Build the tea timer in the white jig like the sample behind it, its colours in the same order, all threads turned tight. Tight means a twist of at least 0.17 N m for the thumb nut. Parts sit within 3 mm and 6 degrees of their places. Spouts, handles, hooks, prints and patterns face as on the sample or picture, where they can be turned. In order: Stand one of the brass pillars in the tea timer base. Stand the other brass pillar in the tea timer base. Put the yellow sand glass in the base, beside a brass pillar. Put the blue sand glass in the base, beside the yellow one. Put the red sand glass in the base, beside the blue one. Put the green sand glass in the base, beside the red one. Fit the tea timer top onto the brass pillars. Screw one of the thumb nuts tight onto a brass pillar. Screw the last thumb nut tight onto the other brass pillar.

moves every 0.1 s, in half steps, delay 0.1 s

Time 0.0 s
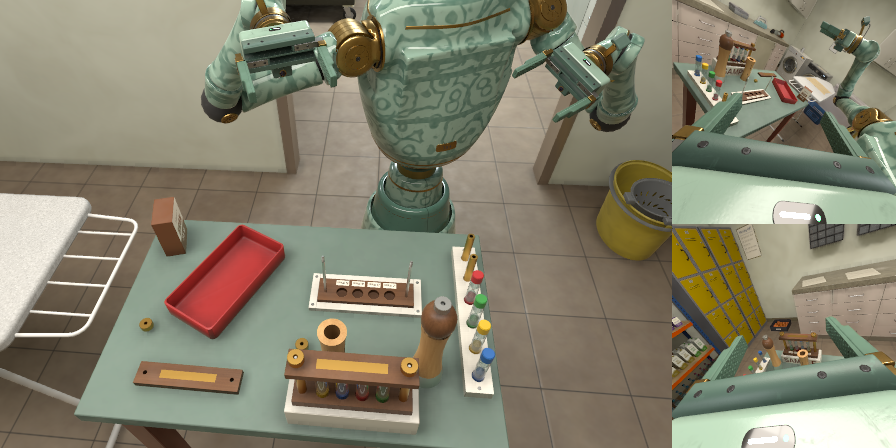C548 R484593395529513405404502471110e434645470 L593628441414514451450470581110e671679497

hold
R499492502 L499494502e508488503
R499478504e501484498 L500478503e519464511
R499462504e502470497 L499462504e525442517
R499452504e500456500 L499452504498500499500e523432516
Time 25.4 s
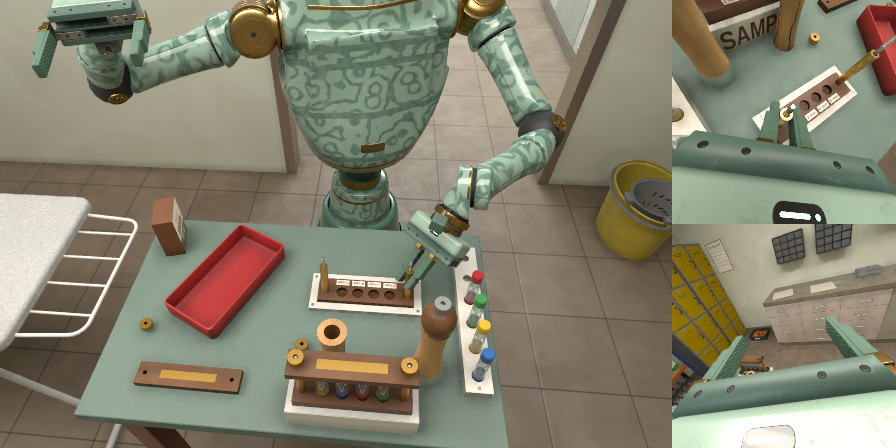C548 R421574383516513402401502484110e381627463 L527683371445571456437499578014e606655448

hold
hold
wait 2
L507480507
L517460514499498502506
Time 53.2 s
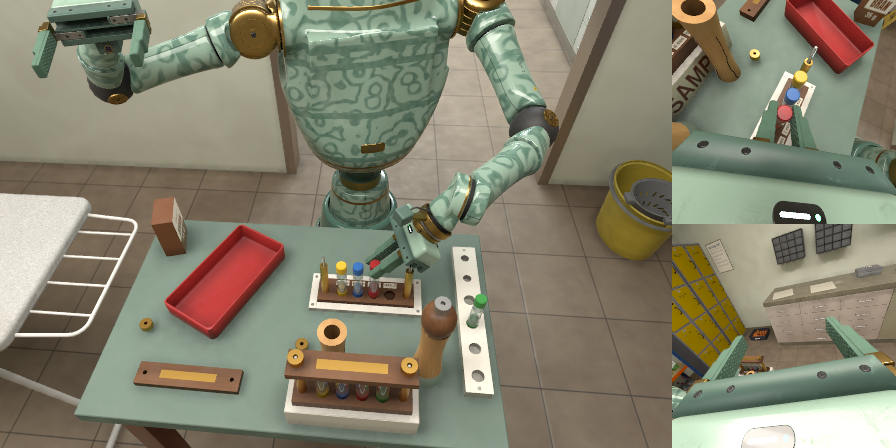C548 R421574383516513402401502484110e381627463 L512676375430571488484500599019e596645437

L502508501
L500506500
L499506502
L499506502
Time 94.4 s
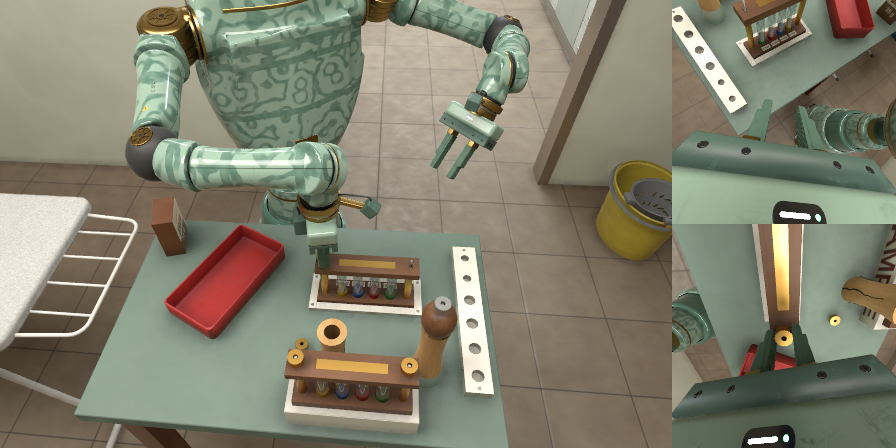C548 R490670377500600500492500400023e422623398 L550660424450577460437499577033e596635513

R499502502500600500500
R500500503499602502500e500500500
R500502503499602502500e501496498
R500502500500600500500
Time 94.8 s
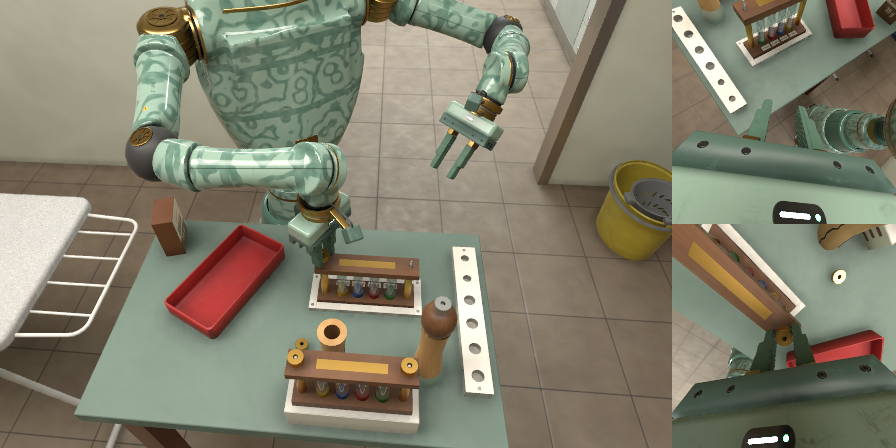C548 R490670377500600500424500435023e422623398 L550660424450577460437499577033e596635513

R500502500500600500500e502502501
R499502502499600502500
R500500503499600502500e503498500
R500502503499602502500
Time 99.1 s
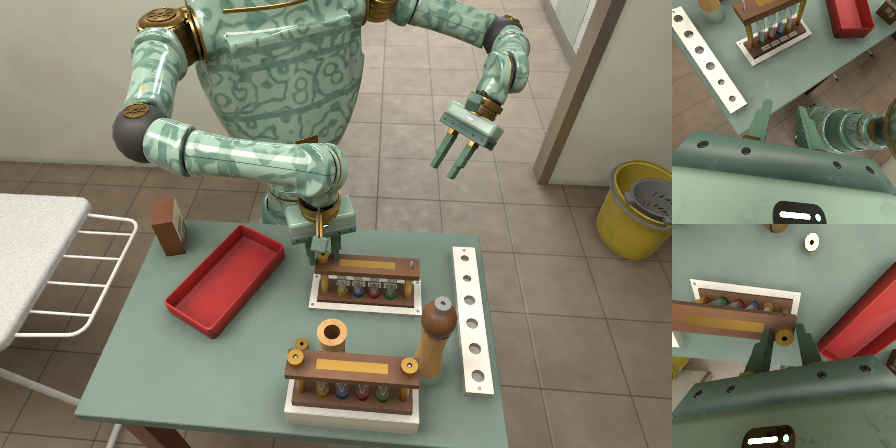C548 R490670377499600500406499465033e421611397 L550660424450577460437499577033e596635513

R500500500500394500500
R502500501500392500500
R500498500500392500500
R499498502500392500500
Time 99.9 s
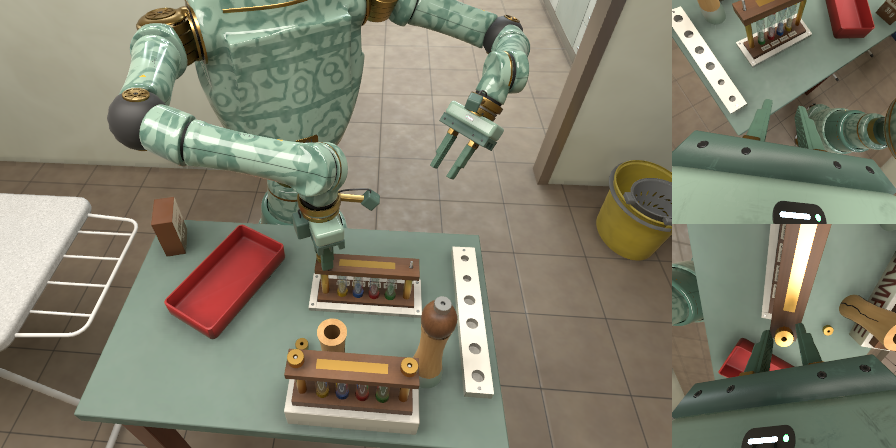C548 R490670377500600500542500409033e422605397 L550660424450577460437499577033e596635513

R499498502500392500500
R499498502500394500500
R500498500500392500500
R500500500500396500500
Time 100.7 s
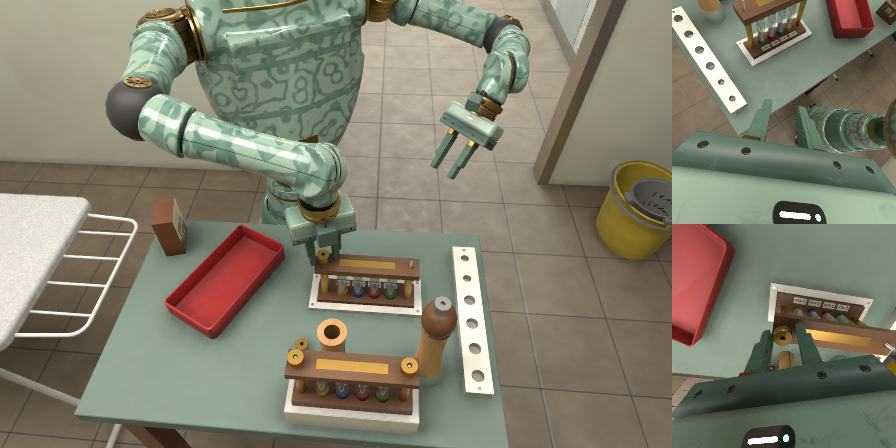C548 R490670377500600500595500532023e422600398 L550660423450577460437499577033e596635513

R502500501500578500500
R502500501500600500500
R502500501500608500500
R502500501500610500500
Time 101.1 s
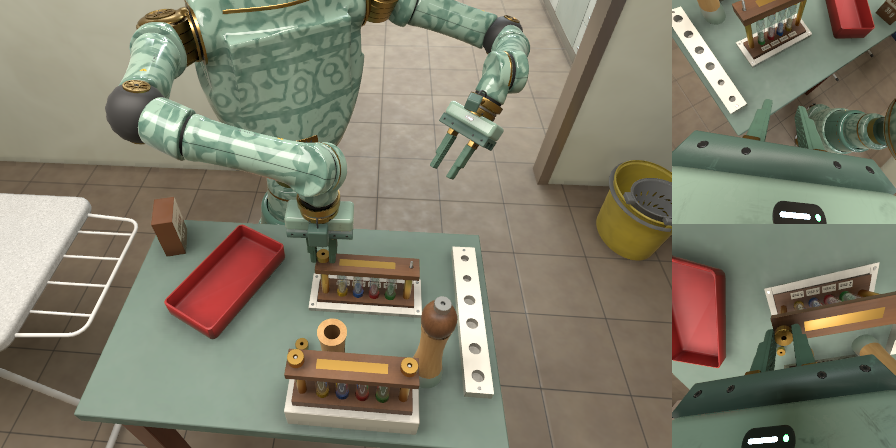C548 R490670377500600500596500473023e422603398 L550660423450577460437499577033e596635513

R502500501500612500500
R502500501500612500500
R502500501500610500500
R502500501500604500500
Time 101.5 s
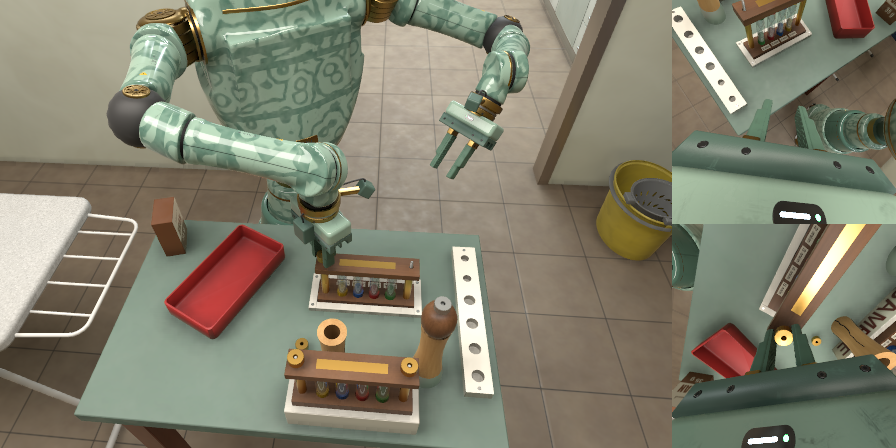C548 R490670377499600500544500410023e422605397 L550660424450577460437499577033e596635513

R502500501500580500500
R502500501501554498500
R502500501498540499500
R502500501500536500500
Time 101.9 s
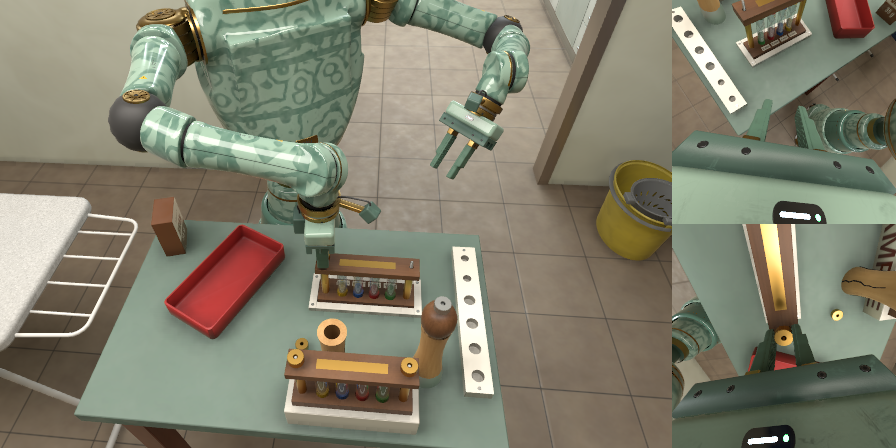C548 R490670377499600500495500400023e422606397 L550660424450577460437499577033e596635513

R502500501501536498500e498514499
R502500501500542500500
R502500501500568500500
R502500501498596499500
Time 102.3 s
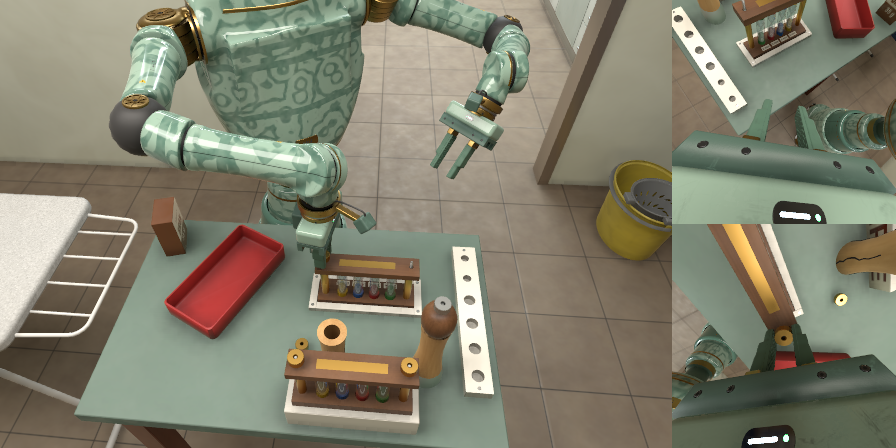C548 R490670377499600500461500408023e422608397 L550660424450577460437499577033e596635513

R502500501498608499500
R502500501500610500500
R502500501500610500500
R502500501498610499500
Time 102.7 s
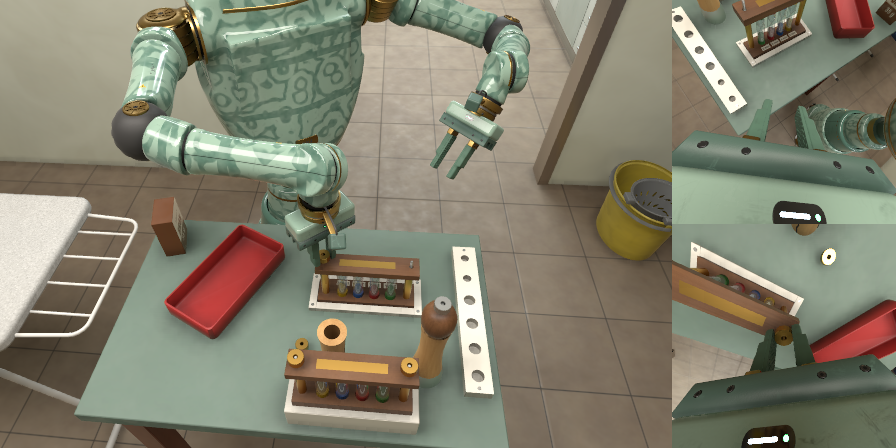C548 R490670377499600500407499464023e421612397 L550660424450577460437499577033e596635513

R502500501498610499500
R500500500500610500500
R500500500500610500500
R500500500500610500500e502526501
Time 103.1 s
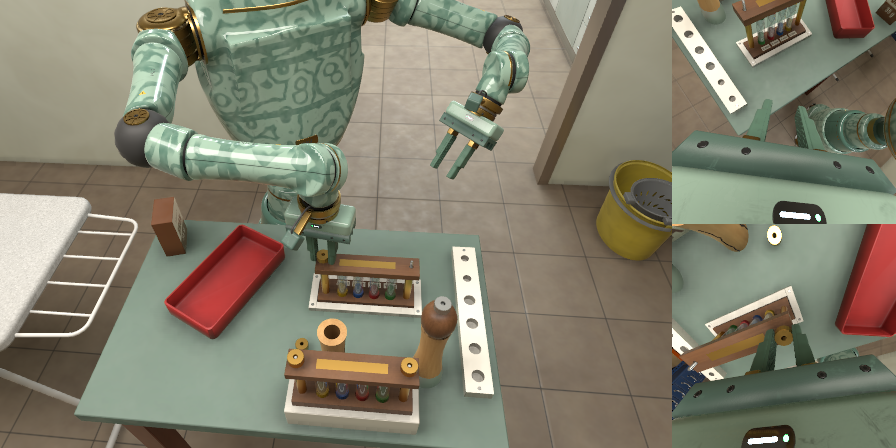C548 R490670377499600501411499546023e421615397 L550660424450577460437499577033e596635513

R500500500500608500500
R500500503500608500500
R500500503499608502500
R499500502499608502500
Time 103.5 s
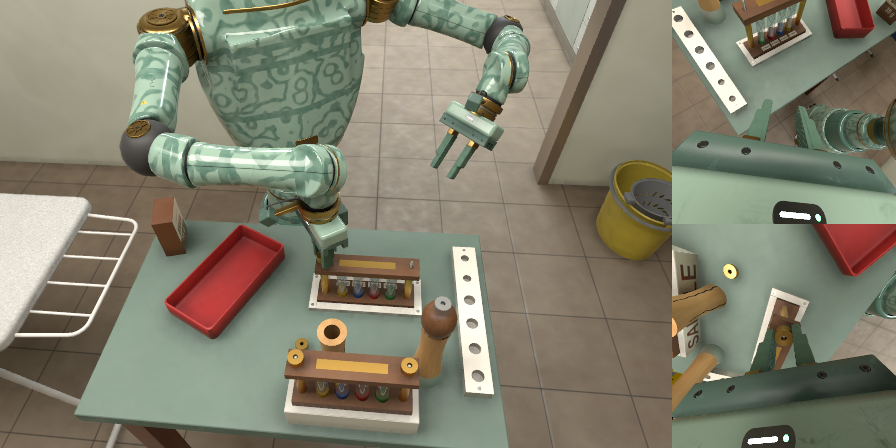C548 R490670377500600501474499596023e421621397 L550660423450577460437499577033e596635513

R500500500500610500500
R500500500500606500500
R499500502500588500500
R499500502500566500500
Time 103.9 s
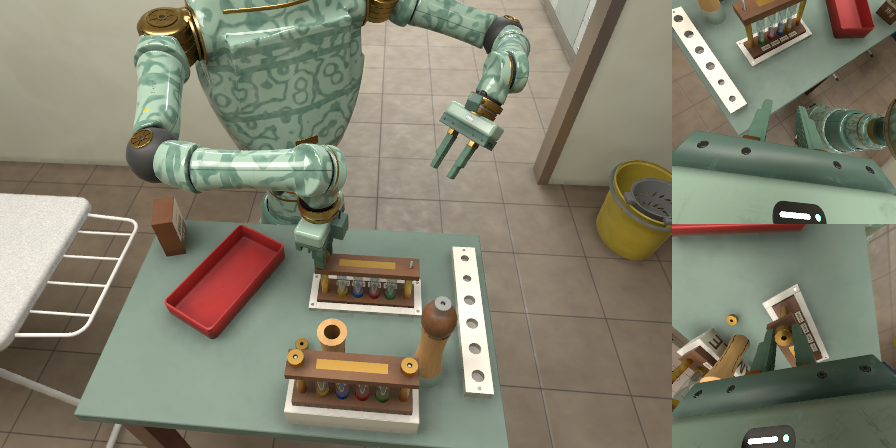C548 R490670377500600501551500586023e422625398 L550660423450577460437499577033e596635513

R499500502500536500500
hold
hold
hold
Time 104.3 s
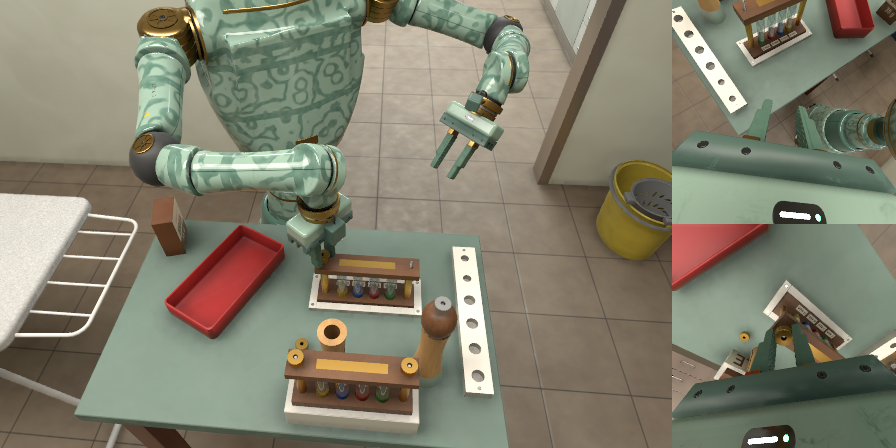C548 R490670377500600500569500572023e422626398 L550660423450577460437499577033e596635513

hold
R500500500500474500510
R500500500500446500500
R500500500500420500500
R499498502500400500500
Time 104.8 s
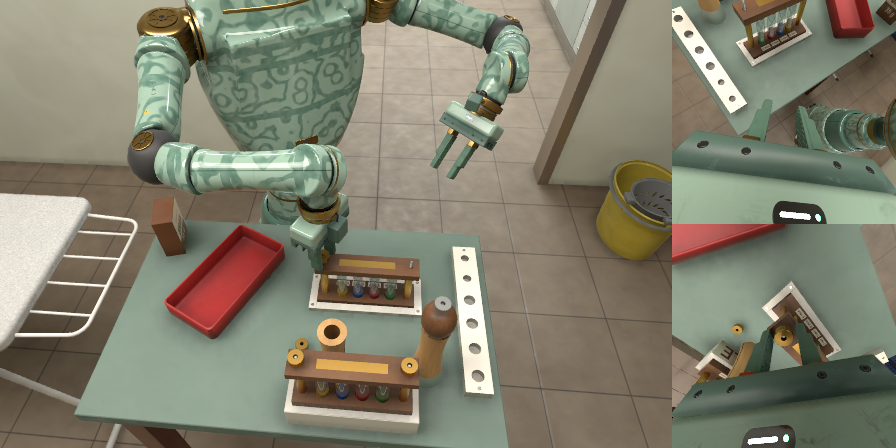C548 R490671377500600501538499592033e422624398 L550660424450577460437499577033e596635513

R499498502500392500500e497484498
R500498500500392500500
R500498500498392499500
R500498500498390499500
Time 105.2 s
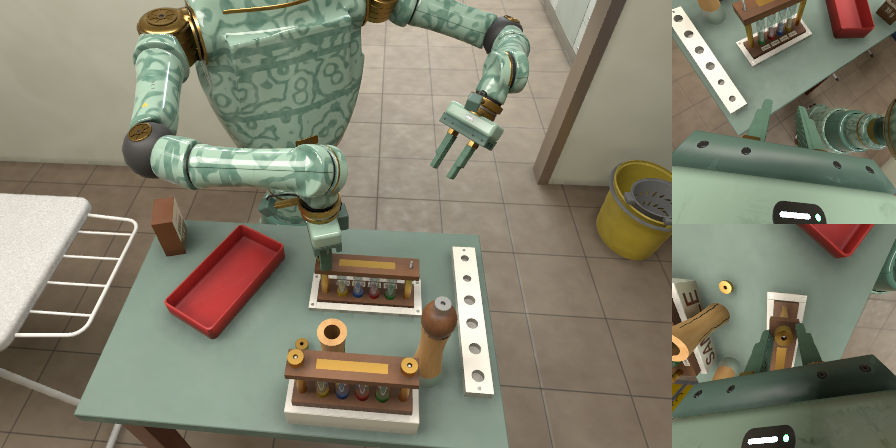C548 R490670377499600501468499595033e422621397 L550660424450577460437499577033e596635513

R499498502500390500500
R499500502500392500500
R500500500500392500500
R500498500500392500500
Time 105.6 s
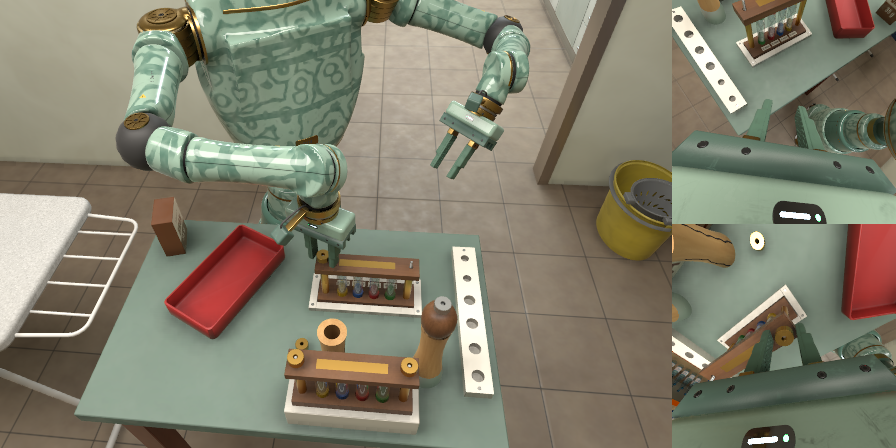C548 R490671377499600500404499530033e421615397 L550660424450577460437499577033e596635513

R499498502500392500500
R499498502500390500500
R500498500500390500500
R502498501500392500500
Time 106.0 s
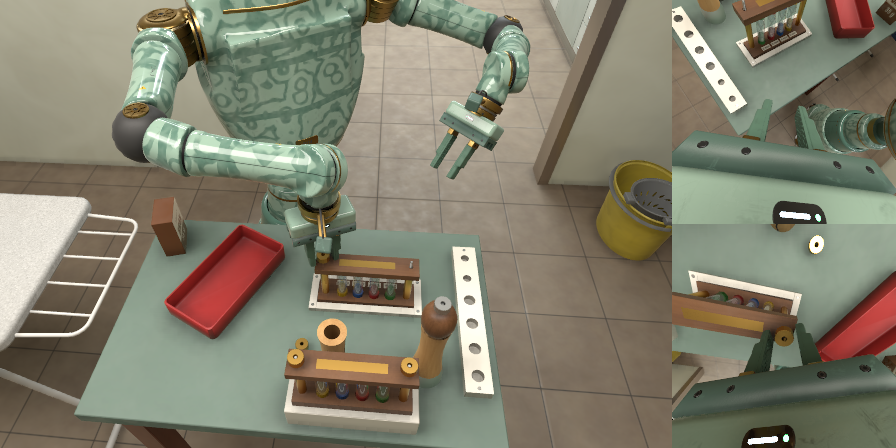C548 R490670377499600500414499449033e421610397 L550660424450577460437499577033e596635513

R500500503500392500500
R500498500500390500500
R500498500500390500500
R499498502500392500500
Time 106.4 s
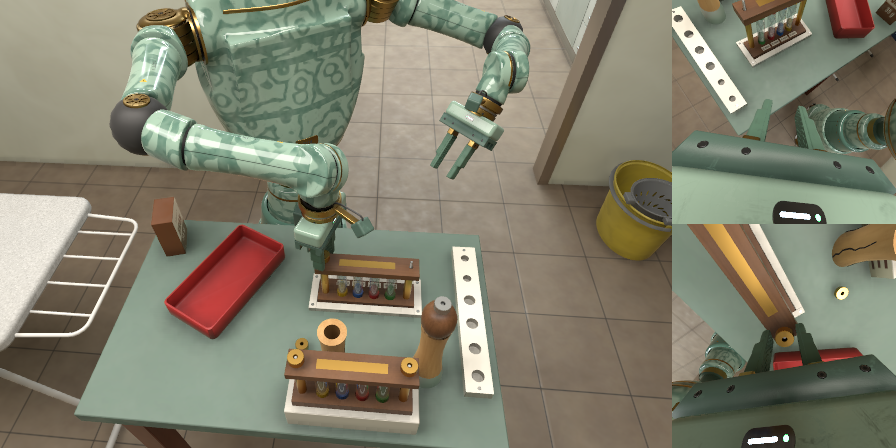C548 R490670377499600500480500402033e422607397 L550660424450577460437499577033e596635513

R499500502500392500500e500496500
R499500502500392500500
R500498500500390500500
R500498500500390500500
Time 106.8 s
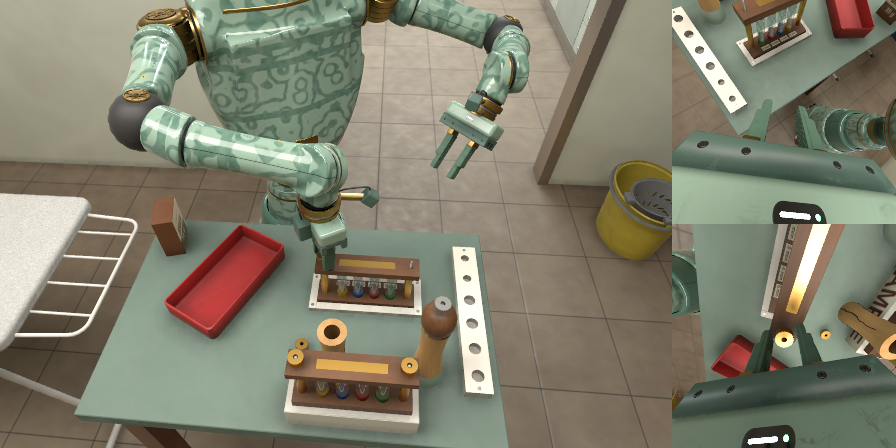C548 R490671377500600500550500413033e422606397 L550660423450577460437499577033e596635513

R499500502502392501500
R499498502502392501500
R500498500500390500500
R500500500500394500500
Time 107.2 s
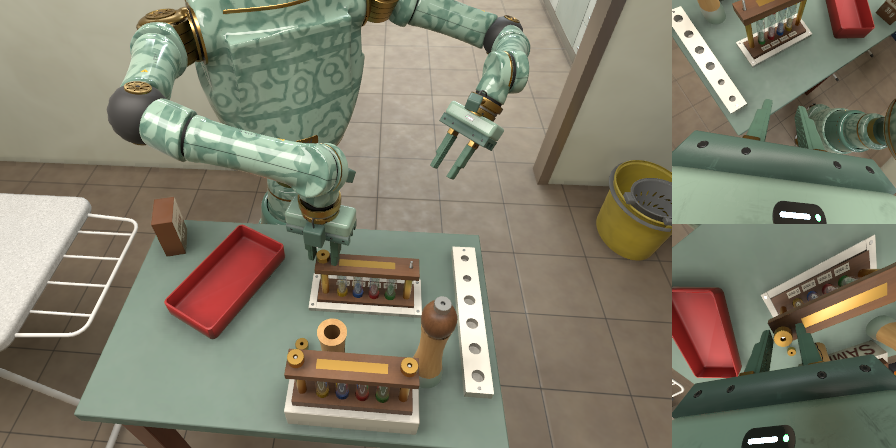C548 R490670377500600500599500489033e423602398 L550660424450577460437499577033e596635513

R499500502500412500500
R499498502500440500487
R500498500500490500500
R502500501500538500500
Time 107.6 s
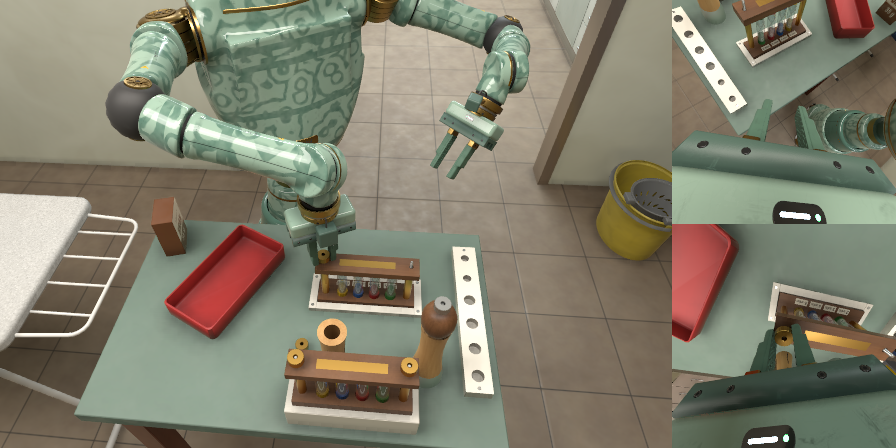C548 R490670377500600500595500531023e423601398 L550660423450577460437499577033e596635513

R502498501500576500500
R502500501500600500500
R502500501500610500500
R502500501500612500500
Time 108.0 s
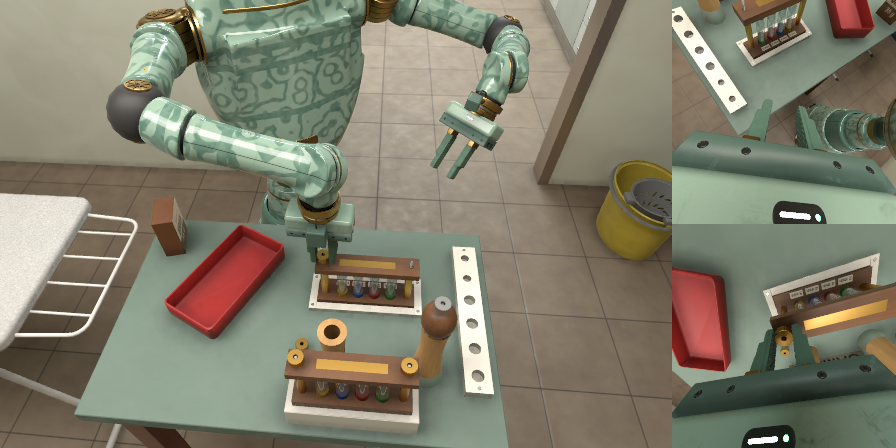C548 R490670377499600500593501464023e423602398 L550660424450577460437499577033e596635513

R502500501500612500500
R502500501500610500500e497520498
R502500501500610500500
R500500500498606499500
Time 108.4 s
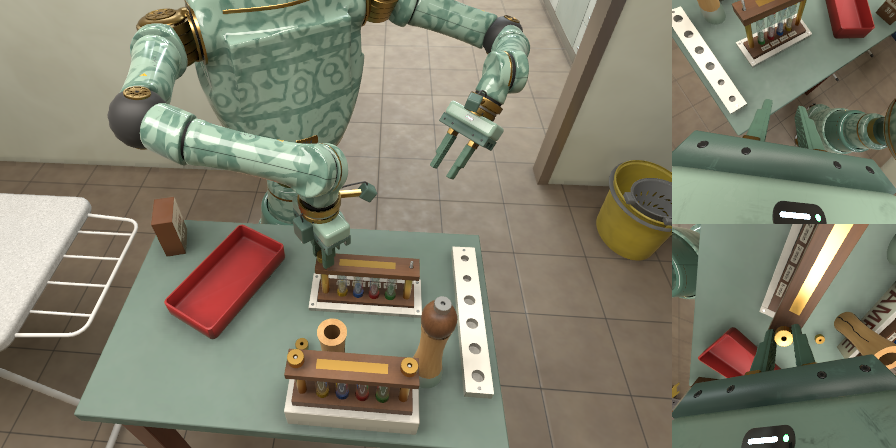C548 R490670377499600500546501411023e422605397 L550660424450577460437499577033e596635513

R502500501498580499500
R502500501500552500500
R502500501500540500500
R502500501500538500500
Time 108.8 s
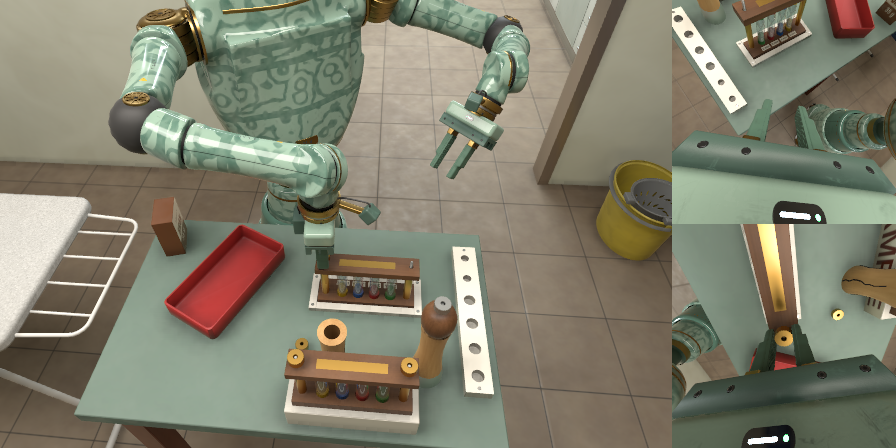C548 R490671377499600500494500400023e422607397 L550660424450577460437499577033e596635513

R502500501500538500500
R502500501500542500500
R502500501500566500500
R502500501500594500500
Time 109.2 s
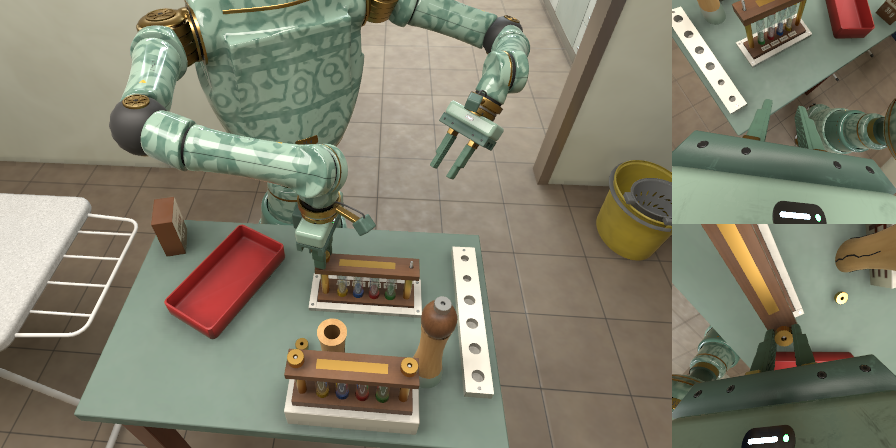C548 R490671377499600500462500408023e422608397 L550660424450577460437499577033e596635513

R502500501500608500500
R502500501500610500500
R502500501500610500500
R502500501500610500500
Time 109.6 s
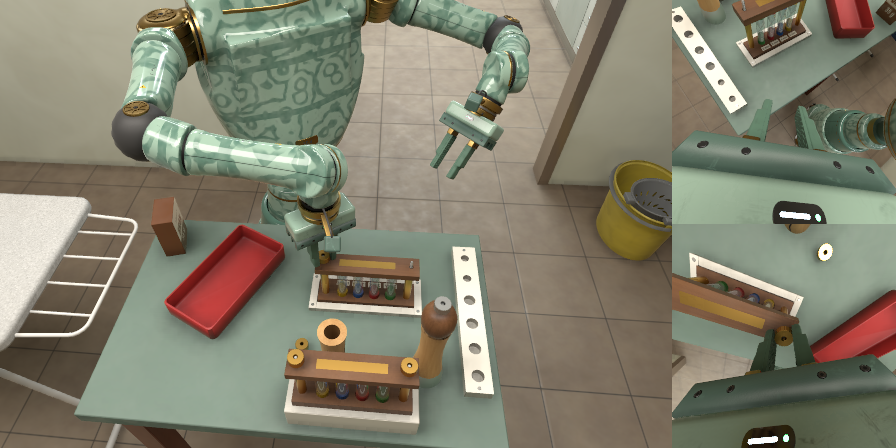C548 R490671377499600501404500473023e421611397 L550660424450577460437499577033e596635513

R502500501500610500500
R502500501500610500500
R500500503500610500500e499526502
R500500503500610500500
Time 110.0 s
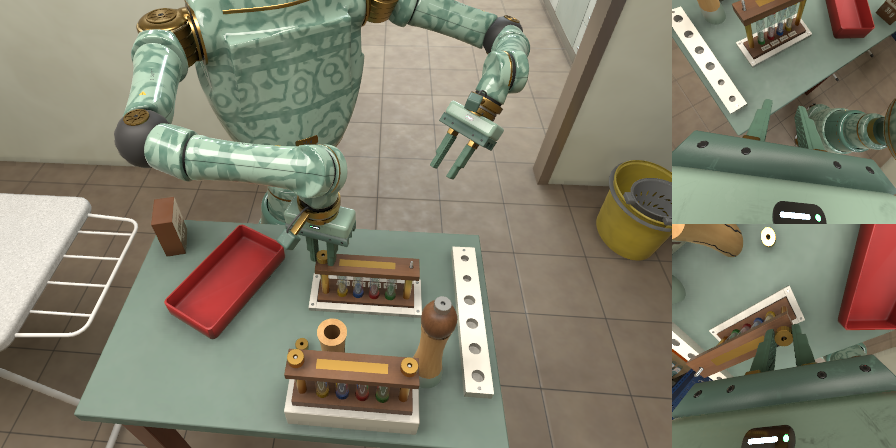C548 R490671377500600500410499544023e421614397 L550660424450577460437499577033e596635513

R502500501500610500500
R502500501500610500500
R502500501500610500500
R502500501500610500500
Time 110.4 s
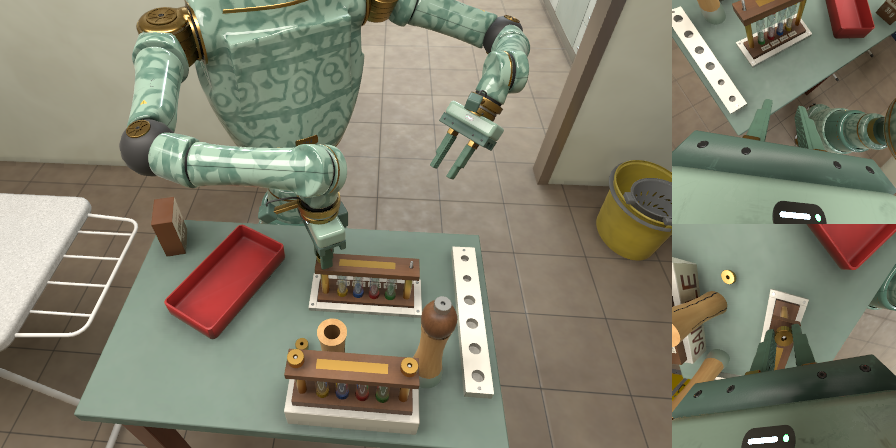C548 R490671377500600500482500598023e421620397 L550660423450577460437499577033e596635513

R502500501500610500500
R499500502500606500500
R500500500500590500500
R500500500500568500500
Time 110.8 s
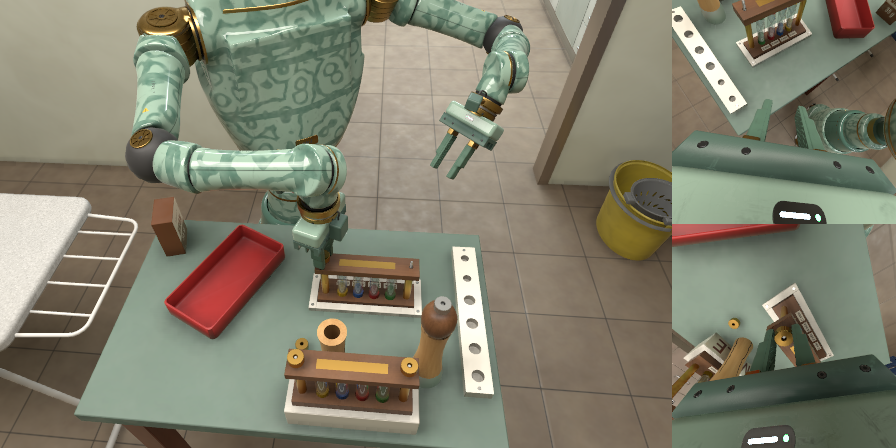C548 R490671377500600500555500583023e422625398 L550660424450577460437499577033e596635513

R500500503500536500500
hold
hold
R500500500500474500510
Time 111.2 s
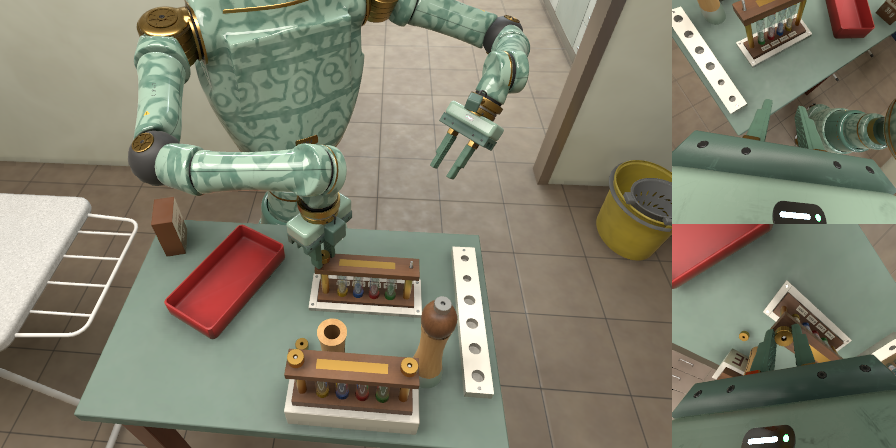C548 R490671377500600500568500573023e422625398 L550660423450577460437499577033e596635513

R500500500500446500500
R500500500500420500500
R499498502500402500500
R499498502500394500500e500484497
